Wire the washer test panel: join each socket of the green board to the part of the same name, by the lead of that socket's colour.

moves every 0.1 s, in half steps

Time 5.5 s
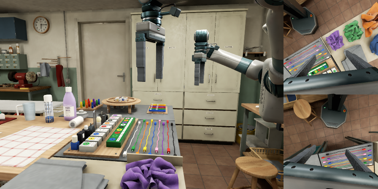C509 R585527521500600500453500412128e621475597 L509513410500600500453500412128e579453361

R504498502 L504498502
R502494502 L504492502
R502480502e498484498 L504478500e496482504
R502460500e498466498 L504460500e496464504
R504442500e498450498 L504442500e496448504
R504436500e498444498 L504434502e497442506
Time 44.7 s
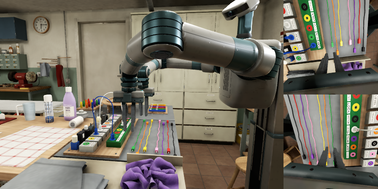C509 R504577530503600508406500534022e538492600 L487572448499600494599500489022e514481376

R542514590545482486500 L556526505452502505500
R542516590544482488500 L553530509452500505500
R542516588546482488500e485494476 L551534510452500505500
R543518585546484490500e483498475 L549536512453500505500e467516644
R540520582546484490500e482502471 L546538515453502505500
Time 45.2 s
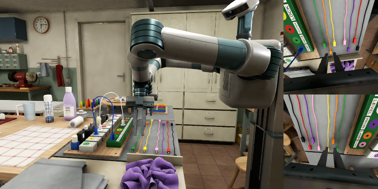C509 R512581549509592539402500522022e536490596 L498578449496592461599499488022e506481401

R536524571541486493500 L539538516459502507500
R530526557534488494500 L535540517466502506500
R520530536524492495500 L524538512476500505500
R512530517 L515534508
R507522506506498499500 L508524502494500501500
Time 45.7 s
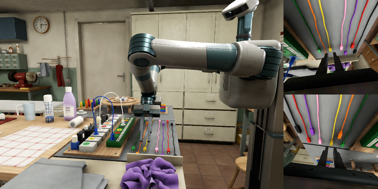C509 R518587562508578562401500513022e533494592 L505587452492578438599500488022e503488423

hold
hold
hold
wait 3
R501500496 L501500496
hold
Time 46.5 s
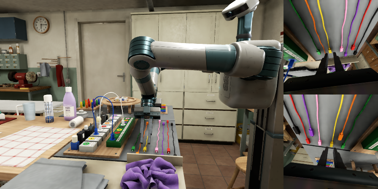C509 R518589562508578562401500513022e533495591 L505589452492578437599500487022e503489424

hold
L500498498
hold
hold
R502508499 L500508498
R501516496 L500518498
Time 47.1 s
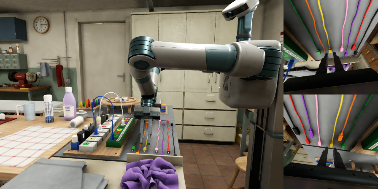C509 R518590562508578562401500513022e533495591 L505589452492578437599500487022e503489424

R501524496 L501526496
R501526496 L500526498
R502522499 L500522498
R502516499 L500518498
R502510499 L502512499
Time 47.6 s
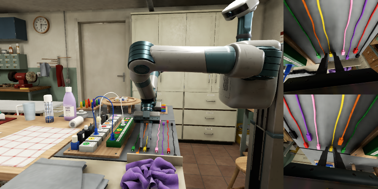C509 R518594561508578562401500513022e532499590 L504595452492577437599500487022e503493425

hold
R500502498 L502502500
R500500498
R502500499500500500478 L502500500500500500478
hold
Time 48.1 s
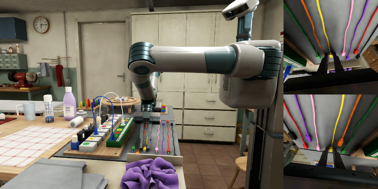C509 R518595561508578562401500513012e532499590 L504595452492577437599500487012e503494425

R502498499
hold
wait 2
R500478498494500501500 L502480500508500500500
R499458494485500503500 L500458500515498497500
R494438484474504504500 L488434497528496496500
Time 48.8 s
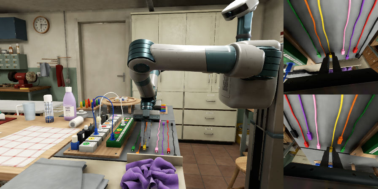C509 R518593561508580560401500513012e533497592 L504593452492579440599500487012e503492422

R488430472464510506500 L479422493538494495500
R477434459457514506500 L464420487544492496500
R471442452455518508500 L454426485548490495500
R466454444454520510500 L449436481548488497500
R463460442456522512500 L443442482548488497500e541480366
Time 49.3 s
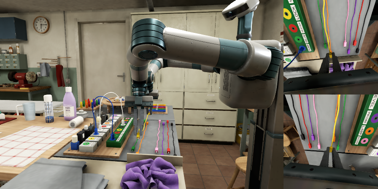C509 R513580552508595531403500524012e541490603 L496577450499595469600500494012e507481395

R463466440455524514500 L441448480548488499500e545488375
R462470437455524514500 L439450481548488499500e544502387
R462474435457524516500 L438456483547486501500e547512392
R458476434457524516500 L436458483547486501500
R459478432458524519500e519516523 L434464484547486503500
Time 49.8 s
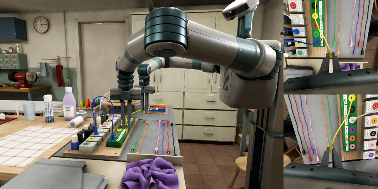C509 R504574539500600500408500540012e546491610 L483568446500600502600499503012e517481371

R457478430458524519500 L431466487547486503500
R458480428460524521500 L432470494546486505500
R456482428459524523500 L429474497546486505500
R454484427461524526500 L427480505546486507500
R452486425461524526500 L425486511544486506500
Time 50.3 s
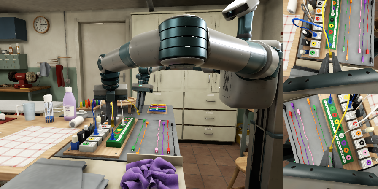C509 R496571526485596476416500554012e549496614 L469563445497595531599499512012e524488358

R451486420463524526500 L425494521543486508500
R449488420464524528500 L423500529543486508500
R444490417466526531500e489554485 L425508537543486510500
R440494416466526531500e485560478 L425516546541486510500
R436498415466526531500 L429526555540484512500
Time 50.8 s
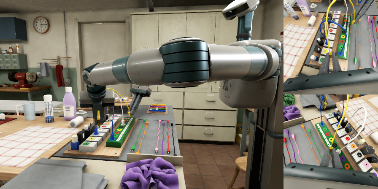C509 R484569509461582459427500568012e548506612 L453563451488581558598499522012e525499356

R433506418468524531500 L432536560538484511500
R435520427472522530500 L440550560535486510500
R442534441477518527500 L452560552529488509500
R462544462485512519500 L471562536519492507500
R481546483e505562481 L487554520
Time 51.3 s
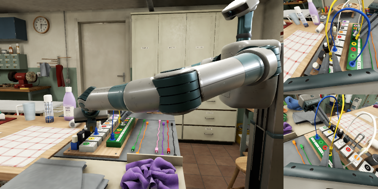C509 R471575494440564452438501578012e546525605 L441575462477564573595499531012e523515361

R497534497e504534491 L498536510
R501522502500502502500e501516494 L503520505501500502500
L504510501
hold
R502500500
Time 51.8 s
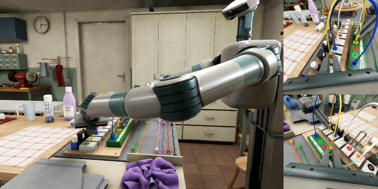C509 R470579494439563452439500579012e546529604 L441579463476563574595500531012e523519362

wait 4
R503498503 L503496503
hold
hold
L503496503
hold
hold
R500504498 L501504502
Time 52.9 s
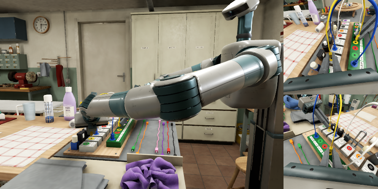C509 R471579494439563452439500579012e547529604 L441579463476563574595500531012e523519362

R500512498 L501510502
R500518498 L501516502e493504511
R500518498 L502518500e493504511
R502520500 L504520501498500500500e495510511
R504524501502500499500 L504524501e495514513
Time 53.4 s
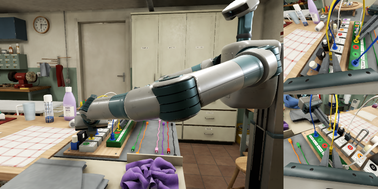C509 R470582494439563452439500579012e547532603 L441582463476563574595500531012e523519363

R504532501503500497500 L504532501494500499500e494516515
R504536501 L504536501e492514517
R504536501503500495500 L504536501
hold
hold
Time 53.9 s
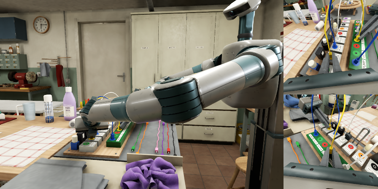C509 R470584494438562452439499579012e547534602 L441584463475563574595501531012e523521364

R504512501503500495500 L504512501497500497500
R504500501501500496510 L504500499499500498510
R504496501 L506498499
hold
hold
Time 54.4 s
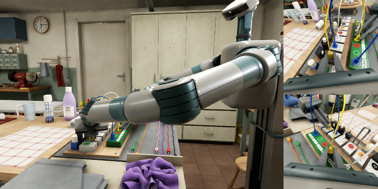C509 R470584494439563452439500579022e547533603 L440584463476563574595499531022e523521363

R508490502 L506488499
R516484510 L508482485
R529472524e512478526 L512470468
R549454545503496497500e521450548 L530452445496502499500
R566444565509492490500e528422564 L547438433488504497500
